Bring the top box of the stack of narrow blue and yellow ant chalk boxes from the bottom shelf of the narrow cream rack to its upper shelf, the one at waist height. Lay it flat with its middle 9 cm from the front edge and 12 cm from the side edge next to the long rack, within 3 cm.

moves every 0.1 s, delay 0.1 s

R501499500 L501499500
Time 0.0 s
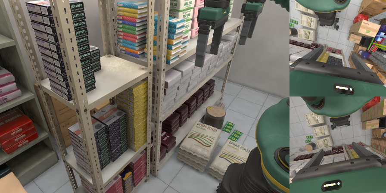C534 R609570463500600500441500419110e676534440 L549564396500600500441500419110e609536367

B502504499
B508515497
B516529495
B523540493
B526546491
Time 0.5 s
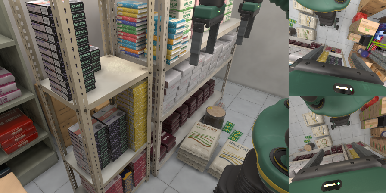C534 R603570462499600499440499420110e670534437 L542563395499600499440499420110e602536364

B526546491
B523540493
B517529495
B509516497
hold
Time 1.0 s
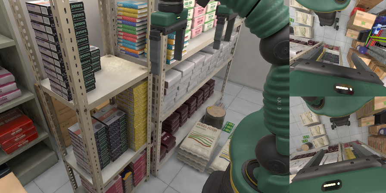C534 R578571450501600500438501421110e648534426 L516565385501600500438501421110e578536356

L510495505
hold
R501499500
hold
hold
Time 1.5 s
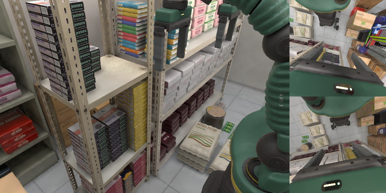C534 R581571452500600500438500421110e647534426 L519564388500600500438500421110e577536356

hold
hold
hold
hold
hold
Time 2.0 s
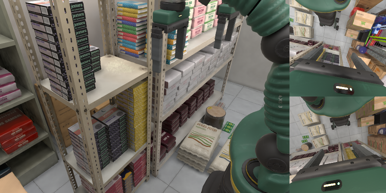C534 R580570451500600500438500421110e647534426 L518564387500600500438500421110e577536355

R501501500 L501501500
R501504499e499506500 L501504499e499506500
R502508499e499511500 L501508499e499511501
R501512500e499515501 L501512500e499515501
R501515500e499517501 L502515501e499517501
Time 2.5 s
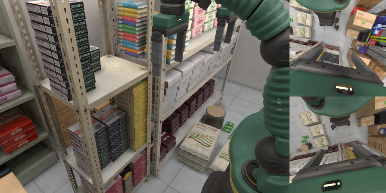C534 R580573451500600500438500421110e647536426 L518567387500600500438500421110e577538355

R501519500e500520500 L502519500e500520500
R502522500e501521500 L501522499e501521499
R502526500e502521499 L501525499e503520498
R501523499e501521500 L501522500e501521499
R501520499e500521500 L502520500e500521500
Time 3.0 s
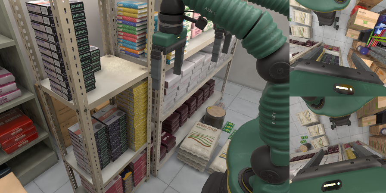C534 R580586451500600500438500421110e648546426 L518579387500600500438500421110e578548355

R501519500e499521500 L501519500e500521500
R501520500e499521500 L501520500e500521500
R501520500e499521500 L501520499e500521500
R501519500e499521500 L502519499e499521501
R501519500e500521500 L502519500e500521501
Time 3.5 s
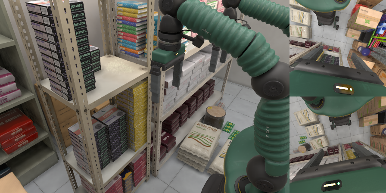C534 R580598451500600500438500421110e648560426 L518592387500600500438500421110e578561355

R501519499e500521500 L501519500e499521501
R501519499e499521500 L501518500e498521500
R501520500e500521500 L501519499e499521500
R502520500e500521500 L501519499e500521500
R502519500e500521500 L502519500e499521501
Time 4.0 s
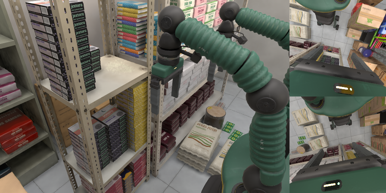C534 R580608451500600500438500421110e648568426 L518602387500600500438500421110e578570355

R501520499e500521501 L502520500e500521500
R501520500e499521501 L501520500e500521500
R501519500e499521501 L501519500e499521501
R501519500e499521500 L501519500e499521501
R501519500e499521500 L501519499e499521500
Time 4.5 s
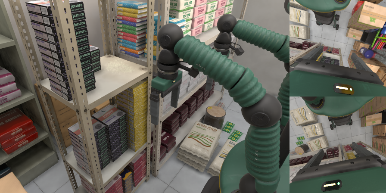C534 R580620451500600500438500421110e648582426 L518614387500600500438500421110e578584355

R501518500e499521501 L501518499e499521500
R501519499e500521500 L501519500e499521501
R501520499e500521500 L501520500e500521501
R501520500e500521500 L501520500e500521500
R501519500e499521501 L501519499e499521500
